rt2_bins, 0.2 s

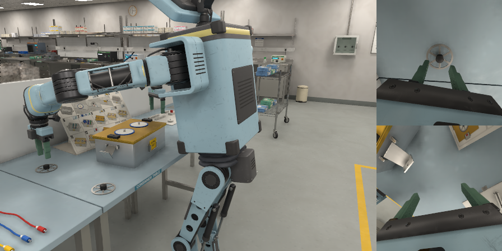R 421 -223 147, 0 0 -100, 92 -39 0, 104. L 559 394 67, 0 0 -100, -99 13 0, 50. Base. Camera -481 1047 510, 46 -84 -28, -88 -48 1

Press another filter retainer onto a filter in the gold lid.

0 128 128 128 128 128 128 14 128 128 124 128 128 128 139 128 128 128
